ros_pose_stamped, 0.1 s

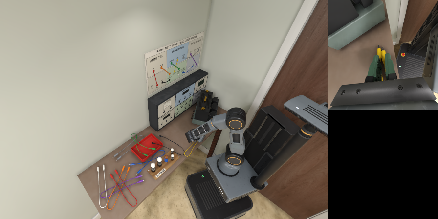R 156 -255 38, -71 -35 -60, -44 90 -1, 12. Base. Camera 688 397 1039, -23 -69 -68, -95 31 1
pose: {position: {x: 0.1565, y: -0.2547, z: 0.0382}, orientation: {x: 0.200, y: -0.873, z: 0.103, w: 0.433}}
gripper: {position: 0.0123}
base: {forward: 0.0000, left: 0.0000, turn_left: 0.000}

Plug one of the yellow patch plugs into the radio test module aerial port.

pose: {position: {x: 0.1618, y: -0.2517, z: 0.0371}, orientation: {x: 0.200, y: -0.873, z: 0.103, w: 0.433}}
